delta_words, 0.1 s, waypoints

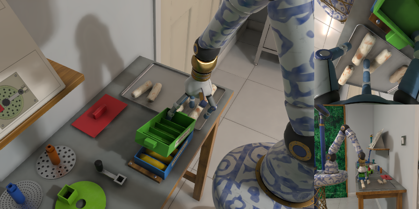R 117 719 670, -8 100 -2, -88 -6 47, 99, tips 0 -48 146, 90 51 133, -18 11 145. Base. Camera 754, -1 72 70, 100 1 0

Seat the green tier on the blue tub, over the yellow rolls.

R right 1 down 13 tipaway 2 cw 1 tipright 4 close 16t500500500i488494508m500500500 B500500500
